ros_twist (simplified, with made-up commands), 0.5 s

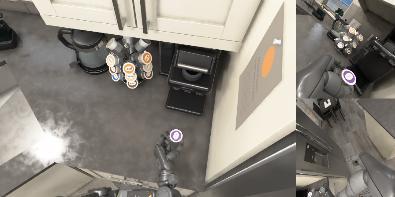R 287 -84 573, 10 83 -54, 81 -38 -44, 96, tips 15 -12 123, 21 106 124, 4 106 125, -13 107 122, -28 104 102. L 319 567 103, 42 88 -24, 90 -43 -1, 24, tips 15 -19 124, 15 -73 126, 6 -44 68, -10 -41 61, -21 -40 54. Camera 318 301 1161, -11 35 -93, 98 19 -5

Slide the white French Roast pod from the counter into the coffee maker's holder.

right_twist: {linear: {x: 0.002, y: -0.001, z: 0.000}, angular: {x: 0.00, y: 0.00, z: 0.00}}
right_gripper: {position: 0.096}
right_thumb: {thumb_x: 0.000, thumb_y: 0.000, thumb_z: 0.000}
right_index: {index_x: 0.000, index_y: 0.000, index_z: 0.000}
right_middle: {middle_x: 0.000, middle_y: 0.000, middle_z: 0.000}
right_ring: {ring_x: 0.000, ring_y: 0.000, ring_z: 0.000}
right_little: {little_x: 0.000, little_y: 0.000, little_z: 0.000}
left_twist: {linear: {x: 0.011, y: 0.035, z: 0.228}, angular: {x: -0.16, y: -0.02, z: 0.30}}
left_gripper: {position: 0.009}
left_thumb: {thumb_x: 0.000, thumb_y: 0.000, thumb_z: 0.000}
left_index: {index_x: 0.000, index_y: 0.000, index_z: 0.000}
left_middle: {middle_x: 0.000, middle_y: 0.000, middle_z: 0.000}
left_ring: {ring_x: 0.000, ring_y: -0.002, ring_z: -0.002}
left_little: {little_x: 0.000, little_y: 0.000, little_z: 0.000}
